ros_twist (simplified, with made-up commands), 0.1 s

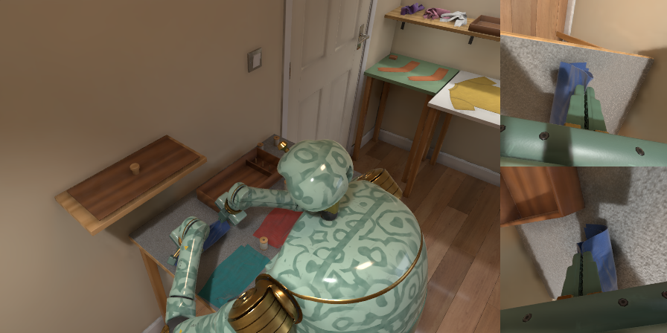R 565 -100 77, 51 0 -86, -86 0 -51, 2. L 567 101 75, 49 0 -87, 87 0 49, 2. Base. Camera -173 528 1106, 53 -57 -63, -74 -67 -3

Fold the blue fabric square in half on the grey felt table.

right_twist: {linear: {x: -0.061, y: 0.003, z: -0.046}, angular: {x: 0.00, y: 0.00, z: 0.00}}
right_gripper: {position: 0.002}
left_twist: {linear: {x: -0.054, y: -0.004, z: -0.047}, angular: {x: 0.00, y: 0.00, z: 0.00}}
left_gripper: {position: 0.002}
cmd_vel: {linear: {x: 0.000, y: 0.000}, angular: {z: 0.00}}
